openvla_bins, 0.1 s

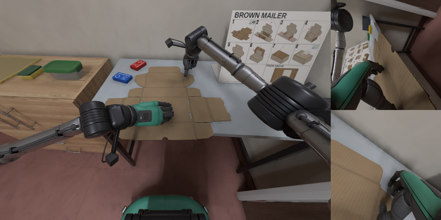R 110 -205 617, -2 69 72, 16 -71 69, 30, tips 16 16 107, 16 78 107, 6 44 74, -10 40 66, -22 39 60. L -41 23 429, 2 -6 100, -100 0 2, 96, tips 13 14 122, 16 -107 123, 4 -107 125, -12 -108 121, -28 -105 102. Base. Head 0 34. Camera 358, 0 -63 -77

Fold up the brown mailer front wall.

128 129 129 128 128 128 79 128 128 128 128 128 128 128 128 128 128 128 128 128 128 128 128 129 129 128 128 128 255 129 128 128 129 128 128 128 128 128 128 128 128 128 128 128 128 128 128 128 128
